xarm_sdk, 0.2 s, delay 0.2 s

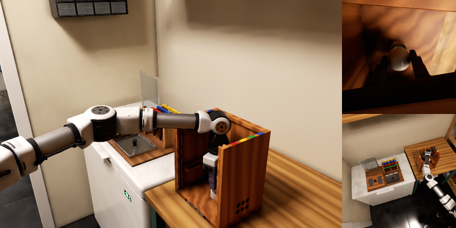R 837 -307 923, -2 -2 -100, -99 11 1, 43. Base. Camera 103 -623 1504, 77 52 -38, 55 -83 -3
arm.set_servo_cartesian([837.2, -306.9, 923.2, 179.2, -1.0, -96.5])
arm.set_gripper_position(333)
base.move(0.0, 0.0, 0.0)

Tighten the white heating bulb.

arm.set_servo_cartesian([838.0, -306.3, 923.0, 180.3, -0.8, -139.3])
arm.set_gripper_position(304)
base.move(0.1, 0.2, 0.0)
